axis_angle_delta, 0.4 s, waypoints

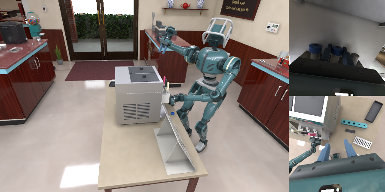R 401 -311 496, 42 -4 -91, -9 -100 1, 45. L 576 -103 117, 86 -49 -10, 50 87 0, 34. Base. Camera 1509 797 944, -55 -66 -52, -78 62 3

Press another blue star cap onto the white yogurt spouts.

right position: 0.0 0.0 0.0
left position: 0.0 0.0 1.1; rotation: -0.52 -0.73 0.45 0.1; gripper: 0.0
base: 0.0 0.0 0.0
